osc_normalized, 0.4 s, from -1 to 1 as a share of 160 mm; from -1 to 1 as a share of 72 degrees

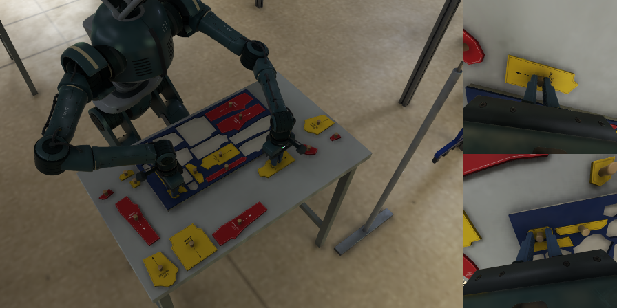R 395 -244 830, 0 0 -100, -97 22 0, 23. L 593 80 821, 0 0 -100, -19 -98 0, 12. Base. Camera 1004 -690 1998, -38 47 -80, 78 63 0

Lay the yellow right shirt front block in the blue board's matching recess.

[0.001, -0.001, 0.060, 0.000, 0.000, 0.000, 0.56, 0.000, 0.000, 0.105, 0.000, 0.000, 0.000, 0.99, 0.000, 0.000, 0.000]
